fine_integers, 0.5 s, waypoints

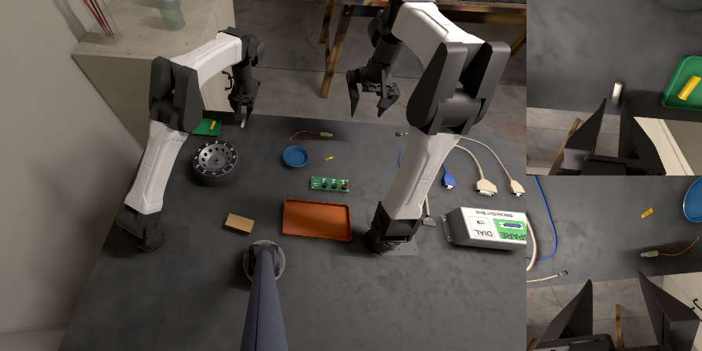R 400 -293 119, -2 -1 -100, 2 100 -1, 75. L 470 74 24, 9 -2 -100, 20 98 0, 26. Camera -94 1 628, 49 1 -87, 1 -100 0
39975,-29326,11922,-237,-31174,176,7500,46962,7394,2363,2984,30310,-169,2609

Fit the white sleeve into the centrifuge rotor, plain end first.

39972,-29332,11922,-238,-31173,176,7500,46838,7395,1243,2943,30449,-66,1517
